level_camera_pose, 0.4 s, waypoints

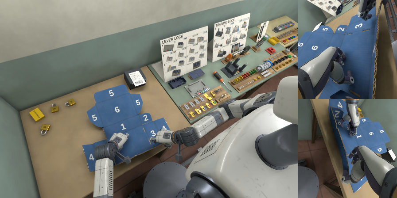R 172 899 266, 3 100 -1, -95 3 32, 29, tips 16 16 107, 16 77 108, 6 44 74, -10 40 66, -21 39 59. L -39 936 262, 2 100 -1, -43 0 -90, 28, tips 16 -17 107, 16 -76 107, 6 -44 74, -10 -40 66, -21 -39 60. Base. Camera 934, 10 84 53, 99 -12 0
R543725316503600499405503532029t500500500i500500500m500500500r500500500l500500500 L490734315502600499457500410028t500500500i500500500m500500500r500500500l500500500 B500500500

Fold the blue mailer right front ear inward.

R542725318503600499405504531029l500500499 L491737315503600498457500410029t500501501i499499502
